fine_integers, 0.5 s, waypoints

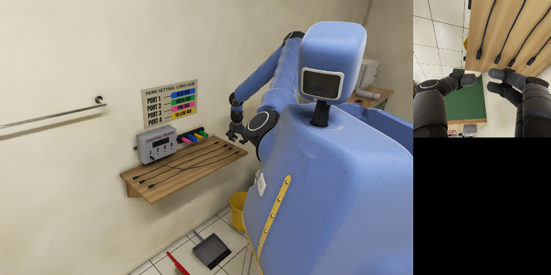R -49 -962 979, -20 -36 -91, 71 -70 12, 21, tips 0 -22 159, 15 21 160, -15 21 160. Base. Camera 418 520 1778, -15 -88 -45, -99 15 3
-4892,-96246,97897,26340,10640,-4777,2061,0,-2242,15884,1517,2063,16032,-1517,2075,15993,0,0,0

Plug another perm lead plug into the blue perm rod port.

-6991,-96848,97625,26803,9912,-4924,2086,0,-2238,15886,1517,2113,15968,-1517,2115,15952,-3,-3,1
